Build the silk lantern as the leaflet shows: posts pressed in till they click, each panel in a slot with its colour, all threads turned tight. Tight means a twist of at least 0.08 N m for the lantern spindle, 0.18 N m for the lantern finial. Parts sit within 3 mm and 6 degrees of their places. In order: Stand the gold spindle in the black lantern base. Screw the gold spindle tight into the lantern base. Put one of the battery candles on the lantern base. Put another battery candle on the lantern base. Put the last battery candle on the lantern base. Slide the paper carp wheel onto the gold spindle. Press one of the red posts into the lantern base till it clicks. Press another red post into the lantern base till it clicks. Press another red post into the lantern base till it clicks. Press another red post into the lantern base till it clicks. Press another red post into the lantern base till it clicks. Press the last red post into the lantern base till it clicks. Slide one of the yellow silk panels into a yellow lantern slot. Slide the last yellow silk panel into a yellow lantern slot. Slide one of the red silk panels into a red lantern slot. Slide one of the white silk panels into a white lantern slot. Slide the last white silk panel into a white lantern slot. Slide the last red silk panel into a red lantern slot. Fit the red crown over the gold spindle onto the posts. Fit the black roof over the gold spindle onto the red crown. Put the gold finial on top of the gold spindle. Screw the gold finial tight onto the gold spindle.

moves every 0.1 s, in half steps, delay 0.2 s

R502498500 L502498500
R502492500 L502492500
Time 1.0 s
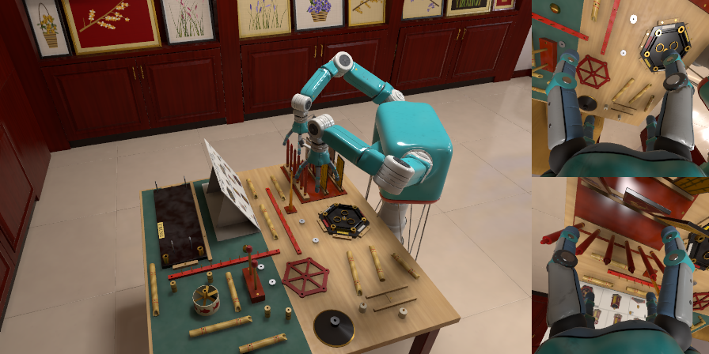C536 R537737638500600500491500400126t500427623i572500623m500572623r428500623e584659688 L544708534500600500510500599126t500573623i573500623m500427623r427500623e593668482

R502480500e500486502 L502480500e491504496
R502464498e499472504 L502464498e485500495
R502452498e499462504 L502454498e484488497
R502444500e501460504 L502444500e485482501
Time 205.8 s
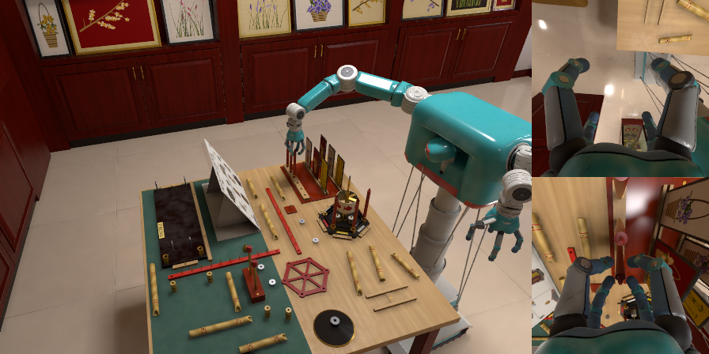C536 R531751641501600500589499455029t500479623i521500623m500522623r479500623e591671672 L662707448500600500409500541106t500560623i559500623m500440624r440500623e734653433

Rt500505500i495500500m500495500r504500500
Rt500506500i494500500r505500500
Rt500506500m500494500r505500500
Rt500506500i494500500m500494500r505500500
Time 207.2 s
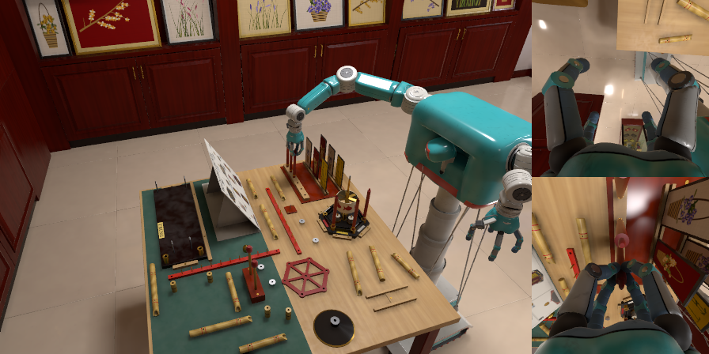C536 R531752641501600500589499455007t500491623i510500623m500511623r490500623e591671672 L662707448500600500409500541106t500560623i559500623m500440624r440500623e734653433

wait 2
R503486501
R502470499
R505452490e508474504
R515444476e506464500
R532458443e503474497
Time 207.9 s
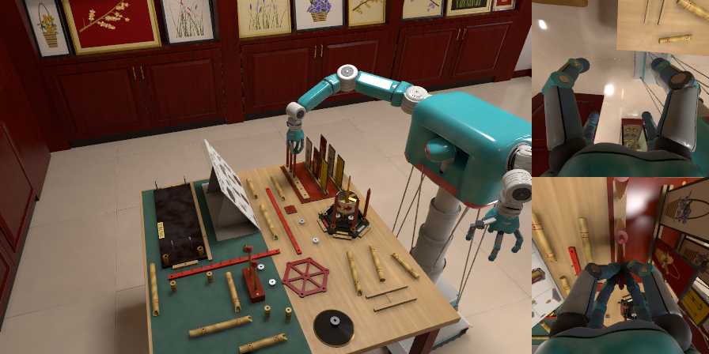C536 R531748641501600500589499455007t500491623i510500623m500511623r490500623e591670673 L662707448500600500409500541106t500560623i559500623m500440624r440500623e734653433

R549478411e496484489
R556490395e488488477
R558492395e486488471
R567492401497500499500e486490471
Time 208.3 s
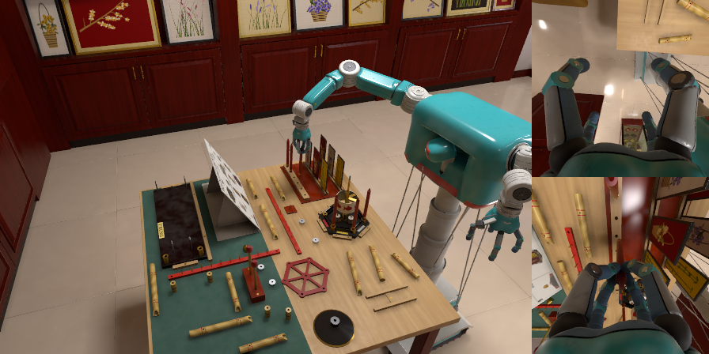C536 R541741624501600500589499455007t500491623i510500623m500511623r490500623e591663670 L662707448500600500409500541106t500560623i559500623m500440624r440500623e734653433

R572490405
R580492411
R587494419
R594496427
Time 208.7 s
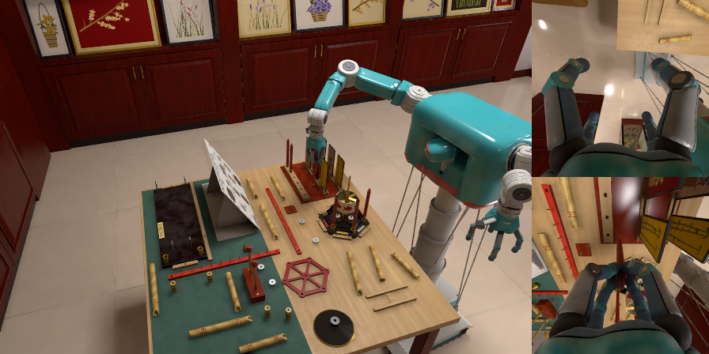C536 R556740603501600500589499455007t500491623i510500623m500511623r490500623e588661664 L662707448500600500409500541106t500560623i559500623m500440624r440500623e734653433

R601496436
R606496445e490486461
R607496448
R603502454
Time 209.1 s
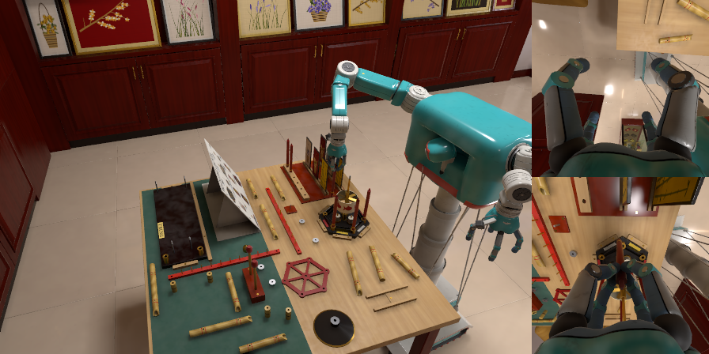C536 R578739589501600500589499455007t500491623i510500623m500511623r490500623e586659656 L662707448500600500409500541106t500560623i559500623m500440624r440500623e734653433

R590506460497500499500
R557512475
R522516491
R504512499
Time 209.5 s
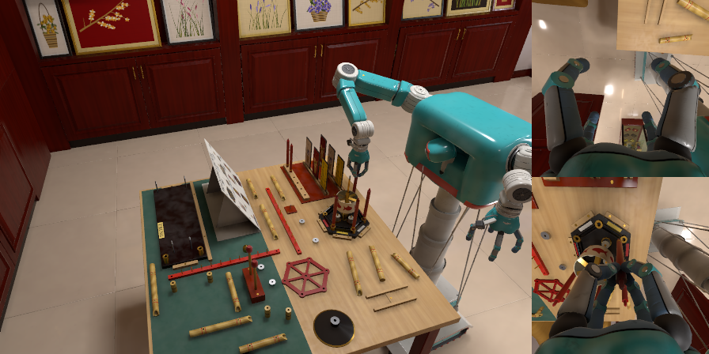C536 R596740581501600499589498455007t500491623i510500623m500511623r490500623e583658648 L662707448500600500409500541106t500560623i559500623m500440624r440500623e734653433

hold
hold
hold
hold
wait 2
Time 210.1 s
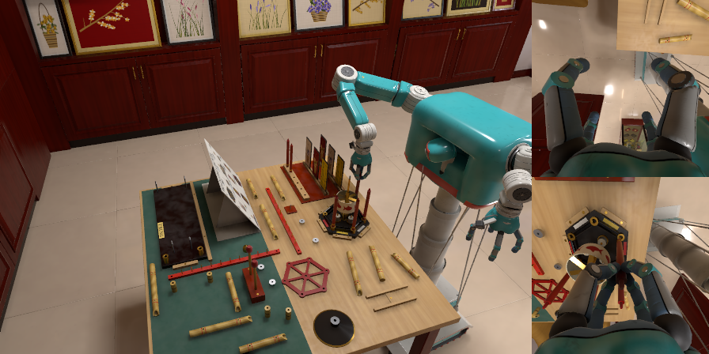C536 R597743580502600499589498455007t500491623i510500623m500511623r490500623e583660646 L662707448500600500409500541106t500560623i559500623m500440624r440500623e734653433

R503506501502500499500
R505514503506500498500
R504514501
R502510499
R503512501
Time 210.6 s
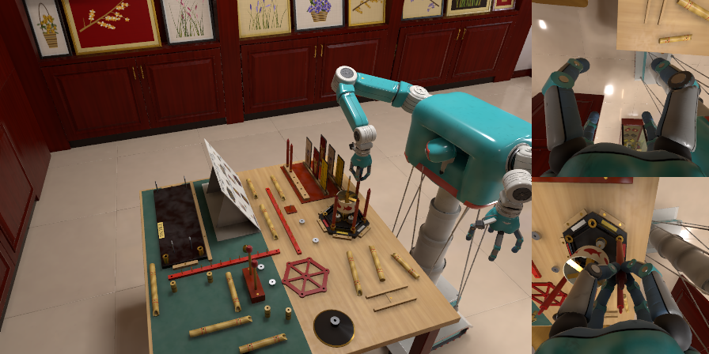C536 R597745580503600501589498455007t500491623i510500623m500511623r490500623e582662644 L662707448500600500409500541106t500560623i559500623m500440624r440500623e734653433

R503516501
Rm501469477
R500502500m501469477
Rm501469477
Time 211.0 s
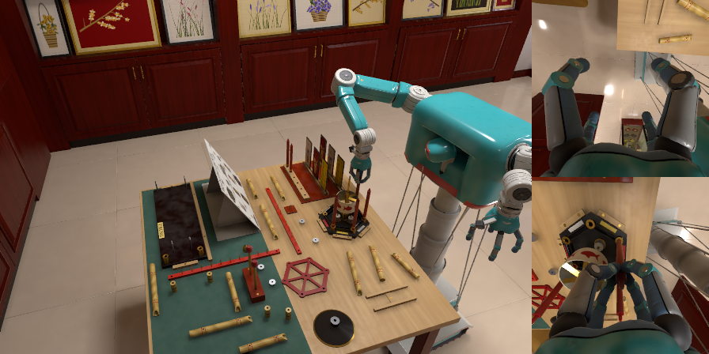C536 R597748580503600501589498455007t500491623i510500623m500511623r490500623e581664644 L662707448500600500409500541106t500560623i559500623m500440624r440500623e734653433

Rm501469477
Rm501469477
R503504501m501469477
R503512501m501469477
R500514500m501469476
R501516502t501522485i468500475m501467474r529500477
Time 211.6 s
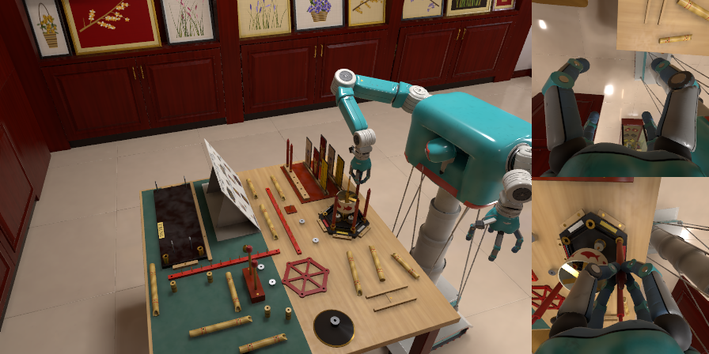C536 R597749580503600501589498455007t500491623i510500623m500511623r490500623e581664644 L662707448500600500409500541106t500560623i559500623m500440624r440500623e734653433

R501520504t501525482i466500470m501464470r532500473
R501522504t500528478i463500466m500462466r535500468
R499522504t500529477i462500464m500461464r536500467
R499522504
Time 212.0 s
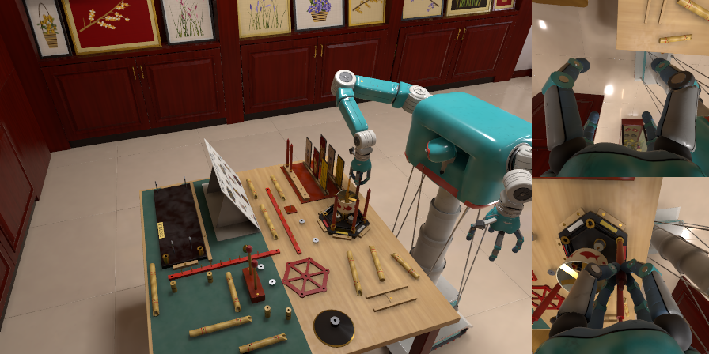C536 R597750580502600501589499455006t500491623i510500623m500511623r490500622e581665643 L663707448500600500409500541106t500560623i559500623m500440624r440500623e734653433

Rt500528477
hold
R501520504
R501514504
R501506504e499498498
R501500504e500494500
R501496502
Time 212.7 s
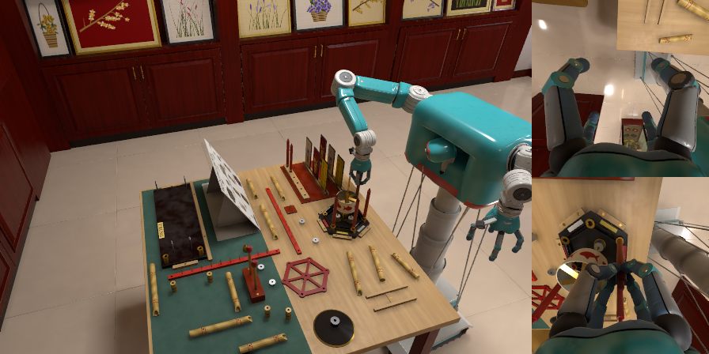C536 R597750580502600501589498455006t500491623i510500623m500511623r490500622e581665643 L663707448500600500409500541106t500560623i559500623m500440624r440500623e734653433

R501494502
R501492502
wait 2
R501496502t500516490i477500485m500476485r522500486
R501498502t500499500i499500500m500499500r501500500
Rt500499500i501500500m500501500r499500500
Rt500498499i502500499m500502499r498500499
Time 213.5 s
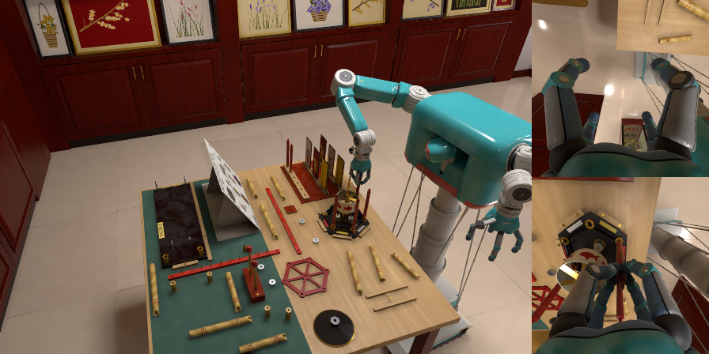C536 R597750580503600501589498455007t500491623i510500623m500512623r490500622e581664643 L662707448500600500409500541106t500560623i559500623m500440624r440500623e734653433

Rt500497499i503500499m500503499r497500499
R501498502t500493499i506500499m500506499r494500499
R500484500t500493500i506500500r493500500
R500468500t500495501r496500501
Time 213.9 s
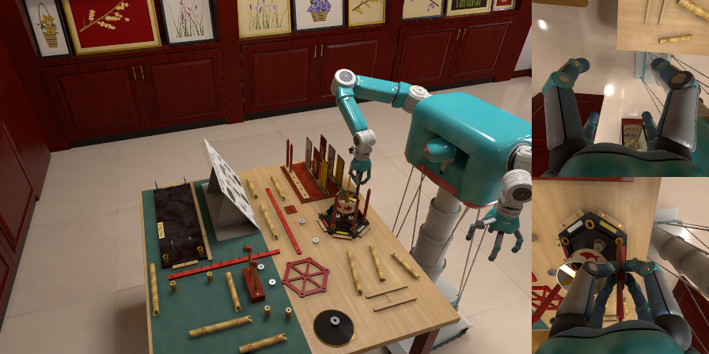C536 R597750580503600501589498455015t500487622i513500623m500515623r486500622e581664643 L662707448500600500409500541106t500560623i559500623m500440624r440500623e734653433

R499446503500502500500t500498501m500501500
R493432511500506500500t500497500i504500500m500503500r497500500
R466446538500522500500t500497500r497500500
R438470568500538500500
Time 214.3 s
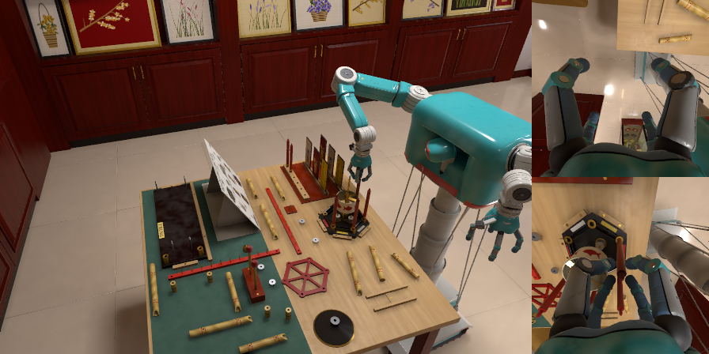C536 R597743581503600501589498454025t500481623i518500623m500519623r481500623e582660645 L662707448500600500409500541106t500560623i559500623m500440624r440500623e734653433

R421488587500546500500e534492586
R420496589501548502500
R419498587501550502500
R420498589503550501500
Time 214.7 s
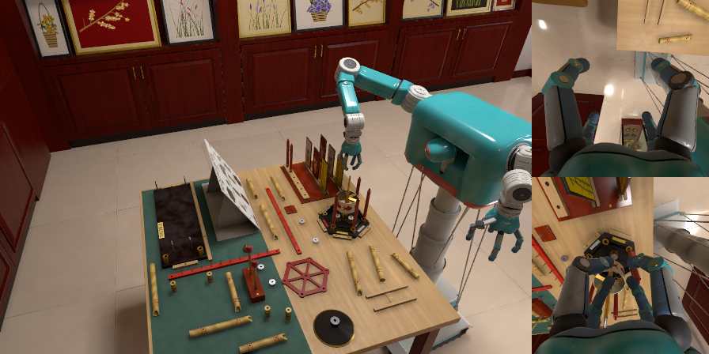C536 R583736595503600500572498431030t500478623i522500623m500522623r478500623e590656665 L662707448500600500409500541106t500560623i559500623m500440624r440500623e734653433

R420498589503548501500
R419498587501548502500
R419498587501548502500
R419498587501548502500e512502517
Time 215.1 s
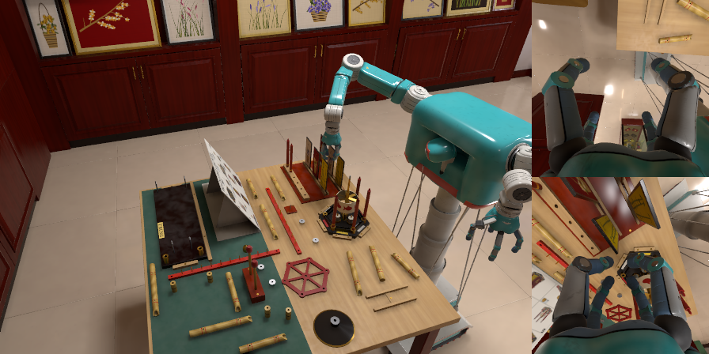C536 R565736614502600500542499409030t500478623i522500623m500522623r478500623e596658676 L662707448500600500409500541106t500560623i559500623m500440624r440500623e734653433

R420498589501550502500
R419496587501550502500
R421498587503548501500
R422500584503546501500
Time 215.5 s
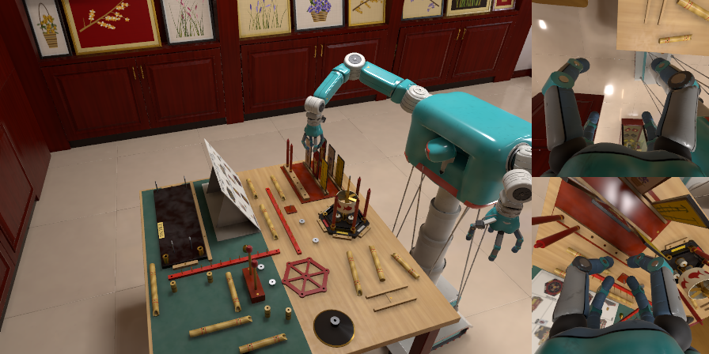C536 R547736633502600499506499400030t500478623i522500623m500522623r478500623e598659679 L662707448500600500409500541106t500560623i559500623m500440624r440500623e734653433

R430506575501542502500
R443514563501536502500
R466520538501520502500
R490520514501506502500
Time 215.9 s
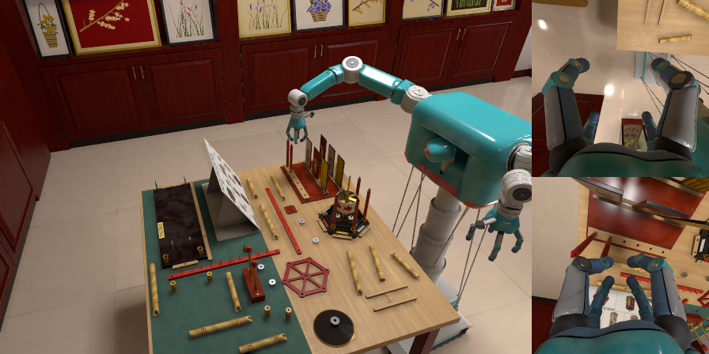C536 R530737650501600500473500404030t500478623i522500623m500522623r478500623e594664675 L662707448500600500409500541106t500560623i559500623m500440624r440500623e734653433

R501510502
hold
R502498499
hold
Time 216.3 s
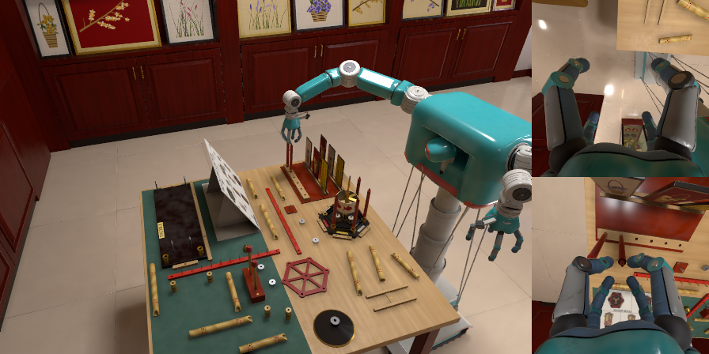C536 R527741654501600500467500405030t500478623i522500623m500522623r478500623e593665675 L662707448500600500409500541106t500560623i559500623m500440624r440500623e734653433

hold
R504514499
R504532499
R504542499
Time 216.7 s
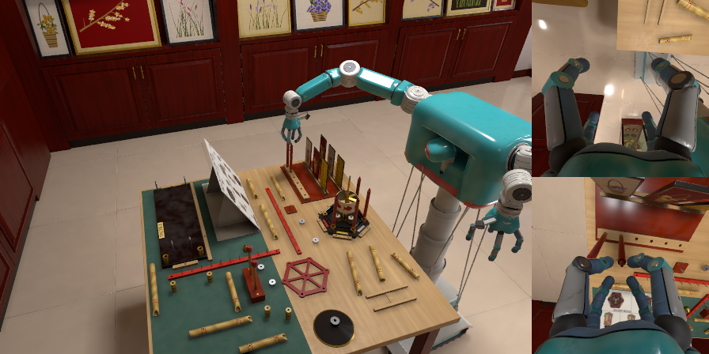C536 R528742653500600500468500405030t500478623i522500623m500522623r478500623e593666675 L662707448500600500409500541106t500560623i559500623m500440624r440500623e734653433

R500540500
R500530500
R502516499
R503506501
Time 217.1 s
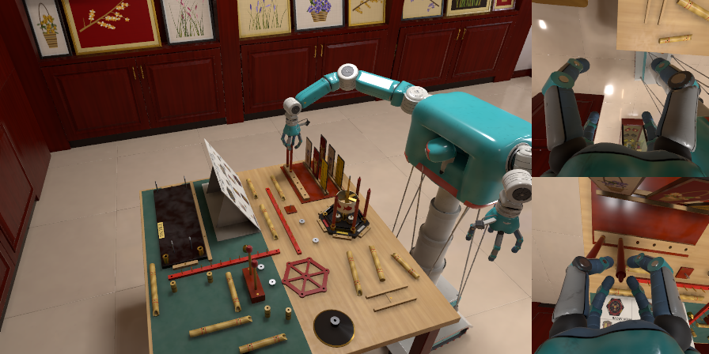C536 R528751653501600500468500405030t500478623i522500623m500522623r478500623e592670673 L662707448500600500409500541106t500560623i559500623m500440624r440500623e734653433

hold
hold
Rt500504500i497500500m500496500r504500500
Rt500505500i496500500
Ri496500500m500496500r505500500
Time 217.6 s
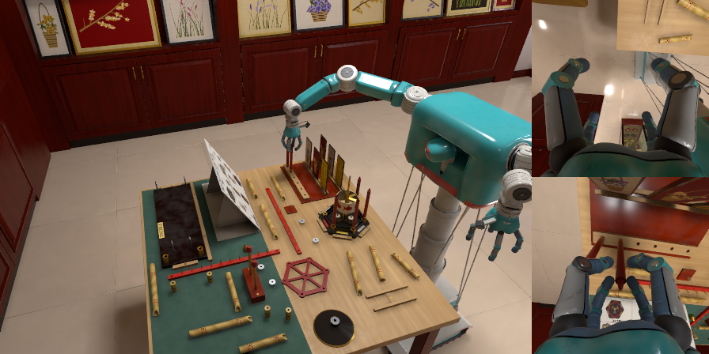C536 R528752653500600500468500405030t500478623i522500623m500522623r478500623e592670673 L662707448500600500409500541106t500560623i559500623m500440624r440500623e734653433

Rt500505500i496500500m500495500r505500500
Rt500505500i496500500m500495500r505500500
Rt500505500i496500500m500495500r505500500
Rt500505500i495500500m500495500r505500500
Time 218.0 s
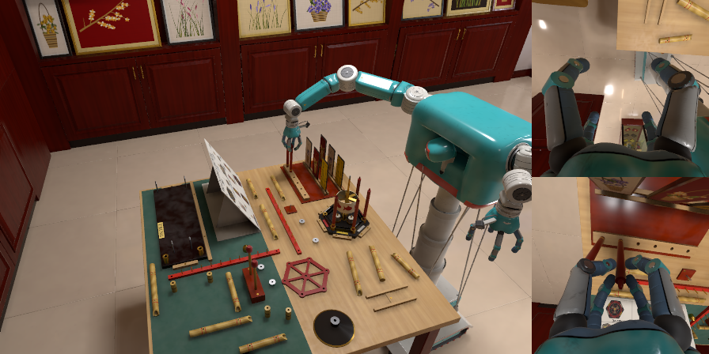C536 R528752653500600500468500405019t500485623i517500623m500517623r484500623e592670673 L662707448500600500409500541106t500560623i559500623m500440624r440500623e734653433

Rt500505500i495500500m500495500r505500500
Rt500499500i495500500m500499500r505500500
Rt500501499i499500500m500498499r502500499
Rt500513492i484500490m500482489r517500489
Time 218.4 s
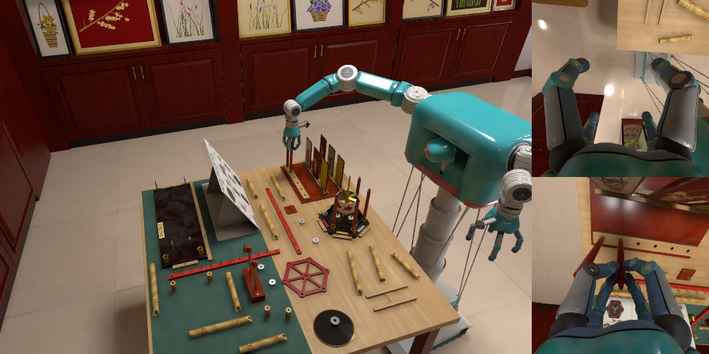C536 R528752653500600500468500405011t500489624i513500623m500513624r488500624e592670673 L662707448500600500409500541106t500560623i559500623m500440624r440500623e734653433

Rt500524484i470500477m500468476r531500476
Rt500529477i463500465m500461464r538500464
Rt500527478i464500466m500462465r537500465
Ri464500467r536500466
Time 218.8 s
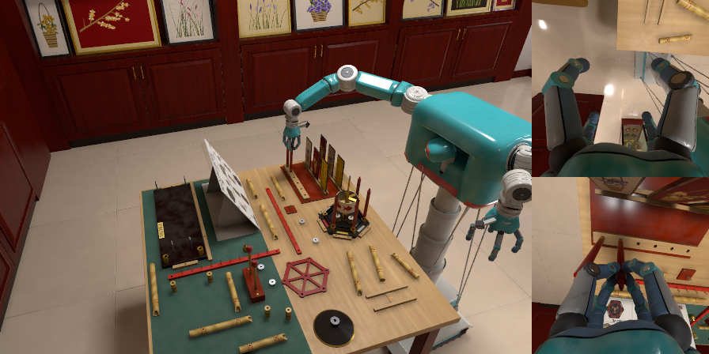C536 R528752653500600500468500405007t500491622i511500622m500512623r490500623e592670673 L662707448500600500409500541106t500560623i559500623m500440624r440500623e734653433

hold
Rt500526479
R500494500
R500482500
R503468497
R509454482500494500500
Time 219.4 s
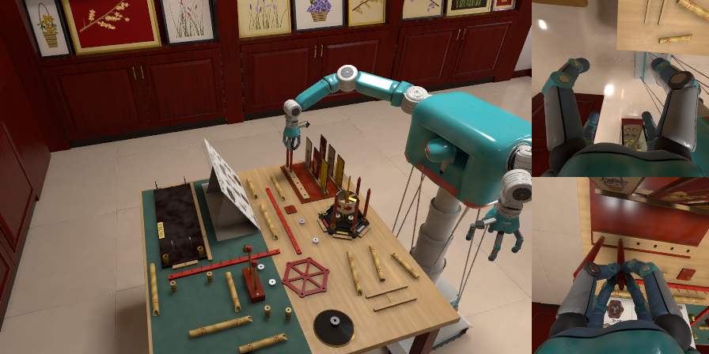C536 R528752653500600500468500405007t500491622i510500622m500511623r490500622e592670674 L662707448500600500409500541106t500560623i559500623m500440624r440500623e734653433

R519448460500486500500e506466500
R532462424500476500500
R545482393500466500500
R549492379500460500500
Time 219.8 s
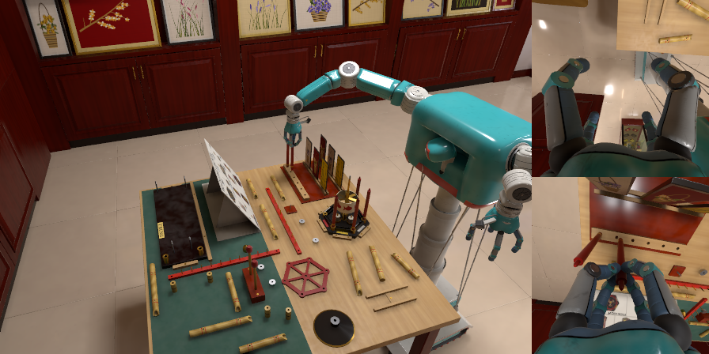C536 R530742647500600500474500403007t500491622i510500622m500511623r490500622e593664674 L662707448500600500409500541106t500560623i559500623m500440624r440500623e734653433

R549494379499458498500
R549494379499460498500
R549492379498460501500
R549492379498460501500e475492441
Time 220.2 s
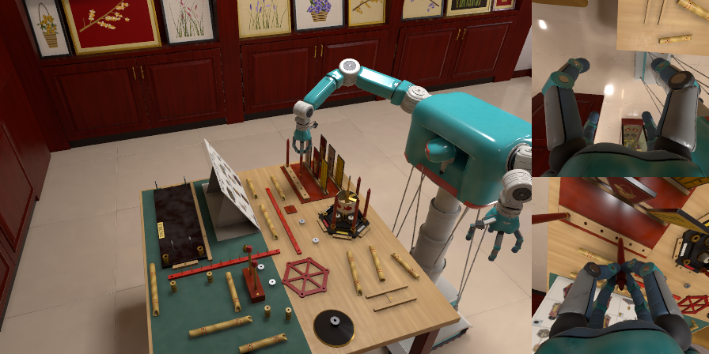C536 R541741621501600500504500400007t500491622i510500622m500511623r490500622e590662667 L662707448500600500409500541106t500560623i559500623m500440624r440500623e734653433

R552494380499460498500e473492431
R552494380499460498500
R550494381498460501500
R548496383498460501500
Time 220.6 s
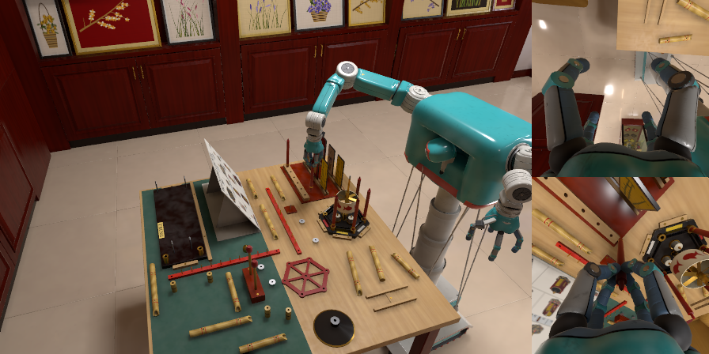C536 R552740595501600500534500406007t500491622i510500622m500511623r490500622e584661652 L662707448500600500409500541106t500560623i559500623m500440624r440500623e734653433

R544500395498464501500
R527508434498478501500
R511516475500492500500
R503514497
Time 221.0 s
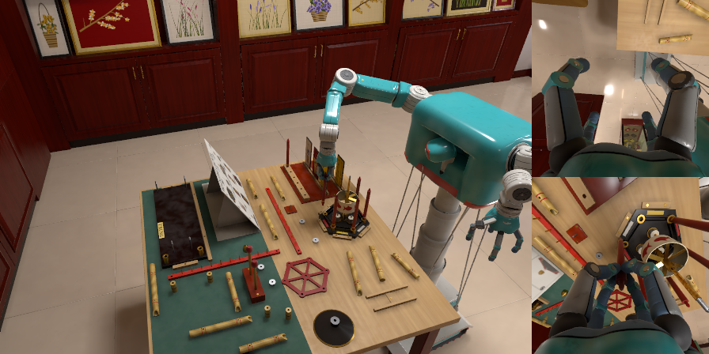C536 R562740571501600499558499419007t500491622i510500622m500511623r490500622e581663637 L662707448500600500409500541106t500560623i559500623m500440624r440500623e734653433

hold
hold
hold
hold
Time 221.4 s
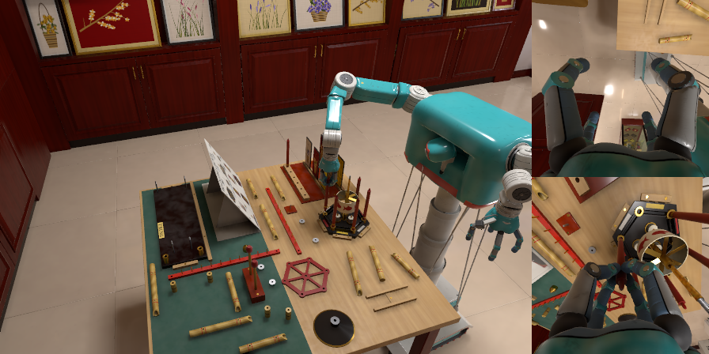C536 R562743570501600500559499420007t500491622i510500622m500511623r490500622e580664636 L662707448500600500409500541106t500560623i559500623m500440624r440500623e734653433

hold
hold
R502504499498500501500
R502512499496500501500
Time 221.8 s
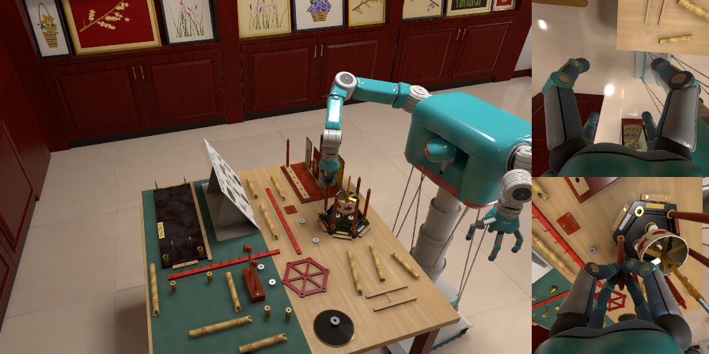C536 R562743570501600500559499419007t500491622i510500622m500511623r490500622e580664636 L662707448500600500409500541106t500560623i559500623m500440624r440500623e734653433

R503514501
R503512501
R502512499
R502514499
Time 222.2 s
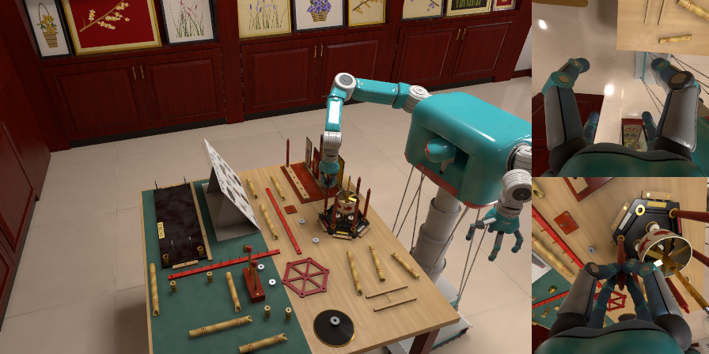C536 R562746570500600498559498420007t500491622i510500622m500511623r490500622e580665636 L662707448500600500409500541106t500560623i559500623m500440624r440500623e734653433

R503510501
hold
hold
hold
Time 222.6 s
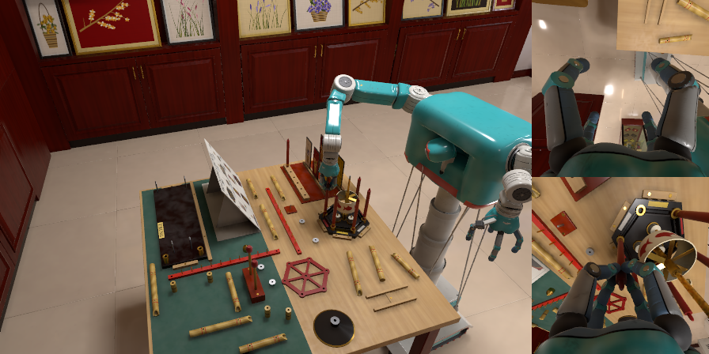C536 R562749570500600498559498419007t500491622i510500622m500511623r490500622e580667636 L662707448500600500409500541106t500560623i559500623m500440624r440500623e734653433

R500504500
R500512500
R501514502
R503516501t500526480
R501520504
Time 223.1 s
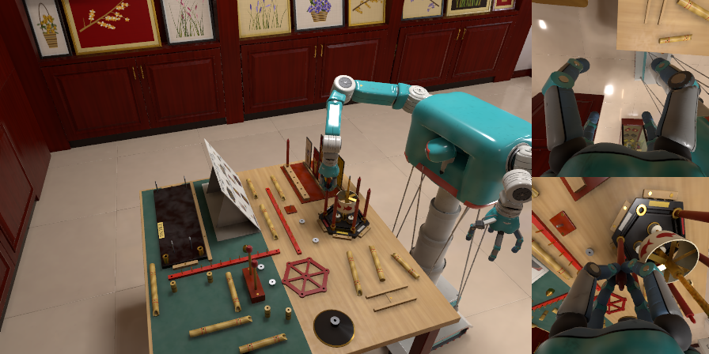C536 R562750569500600498559498420007t500491622i510500622m500511622r490500622e580668636 L662707448500600500409500541106t500560623i559500623m500440624r440500623e734653433

R501524504
Rt500526479r536500466
hold
hold
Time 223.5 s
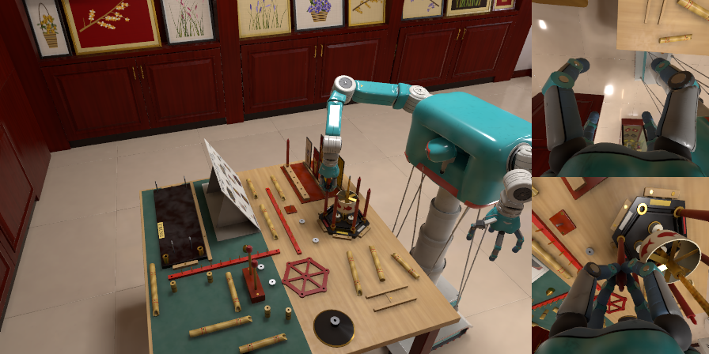C536 R562750569499600497559498420007t500492622i510500622m500511622r490500622e580668635 L663707448500600500409500541106t500560623i559500623m500440624r440500623e734653433

R501514504
R501506504
R501500504
R501496504
R501492502
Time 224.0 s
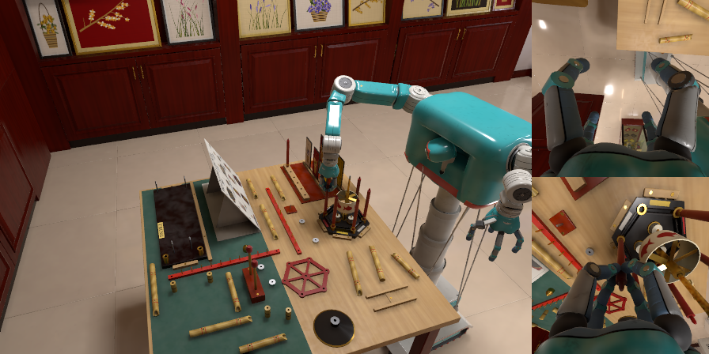C536 R562750569500600498559498420007t500492622i510500622m500511622r490500622e580668636 L662707448500600500409500541106t500560623i559500623m500440624r440500623e734653433

hold
R501492502
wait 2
R501494502t500515491i479500486m500477486r522500486
R501496502t500501500i499500500m500499500r501500500
Rt500499500i501500500m500501500r499500500
Rt500498499i502500499m500502499r498500499
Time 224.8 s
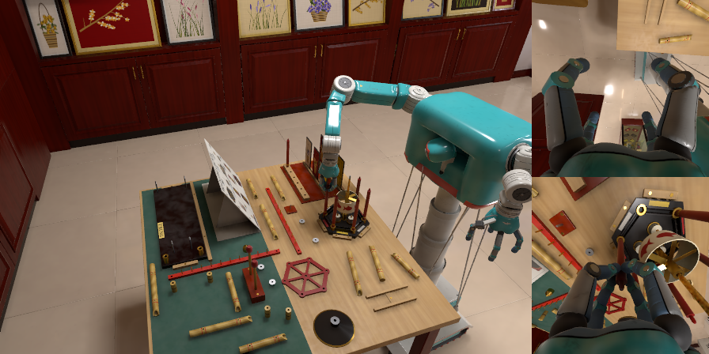C536 R562750569500600498559498420008t500491622i511500622m500512623r490500623e580668636 L662707448500600500409500541106t500560623i559500623m500440624r440500623e734653433

R503500501t500497499i503500499m500503499r497500499
R503498501t500494500i505500500m500504500r494500500
R503484501t500494501i505500501m500505500r494500500
R501466502t500495501m500503500e504478505
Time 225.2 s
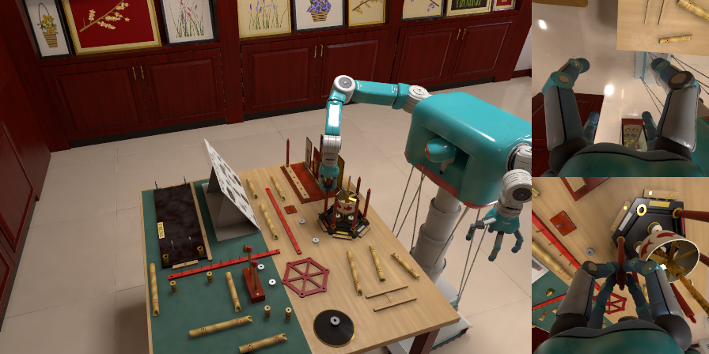C536 R562750570500600498559498419014t500488622i514500622m500516623r487500622e580668636 L662707448500600500409500541106t500560623i559500623m500440624r440500623e734653433

R499444504m500501500e507464508
R497432516500504500500t500496500i504500500m500503500r496500500
R483446552500518500500t500496500
R466470589500532500500i503500500
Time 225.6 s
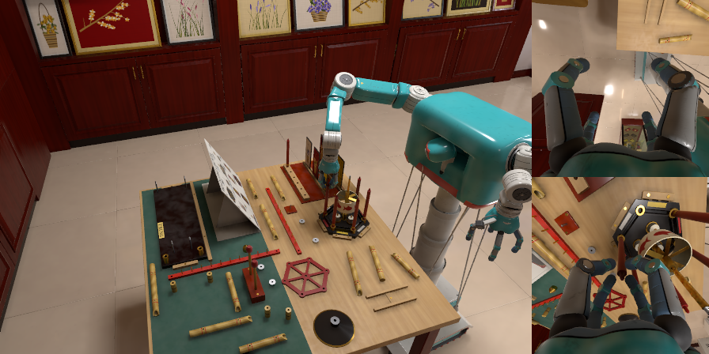C536 R562743570500600498559498419023t500482623i518500623m500519623r482500623e580663637 L662707448500600500409500541106t500560623i559500623m500440624r440500623e734653433

R458490610502540499500
R457496615501540497500
R459498612501540497500
R457498613502540499500
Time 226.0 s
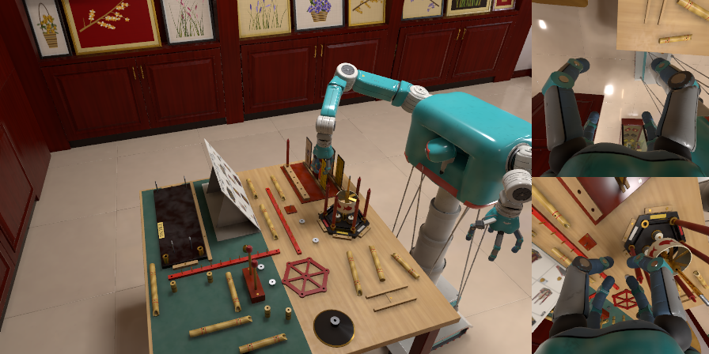C536 R554736590500600498538499408030t500478623i521500623m500521623r478500623e585659655 L662707448500600500409500541106t500560623i559500623m500440624r440500623e734653433

R457498615503540501500
R457498615500540500500
R457496613500540500500e524498543
R457498613502540499500
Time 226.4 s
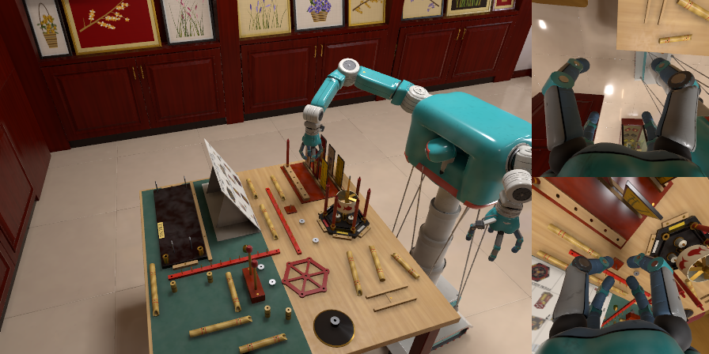C536 R544736614500600499509499400030t500478623i521500623m500522623r478500623e591660668 L662707448500600500409500541106t500560623i559500623m500440624r440500623e734653433

R456496611503540501500
R459498612502540499500
R457498615500540500500
R459500612501538502500
